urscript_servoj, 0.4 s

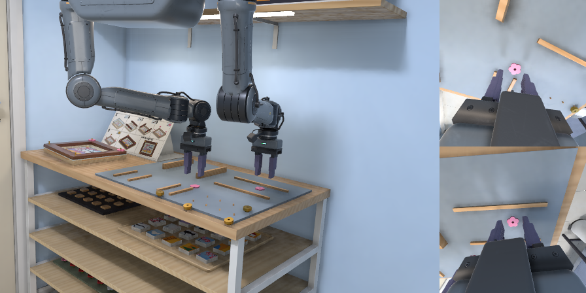R joints 5 0 -6 82 -5 -87 16, 454 -202 63, 0 0 -100, -8 -100 0, 42. L joints -3 2 -45 90 15 -87 31, 313 -1 63, 0 1 -100, 1 -100 -1, 42. Torso joints 618. Base. Camera -841 -674 402, 88 44 -18, 46 -89 6
servoj([0.0821, -0.0009, -0.0966, 1.4267, -0.0928, -1.5115, 0.2718]) # right
rq_move(142) # right
servoj([-0.0438, 0.0330, -0.7825, 1.5750, 0.2587, -1.5258, 0.5345]) # left
rq_move(142) # left
set_torso([0.618])
set_base([0.000, 0.000, 0.0000])

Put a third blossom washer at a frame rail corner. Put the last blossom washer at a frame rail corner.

servoj([0.0214, -0.0006, -0.1238, 1.4701, -0.0271, -1.4877, 0.3514]) # right
servoj([-0.0447, 0.0227, -0.7687, 1.5440, 0.1936, -1.4965, 0.4577]) # left
set_base([0.000, 0.000, -0.0001])
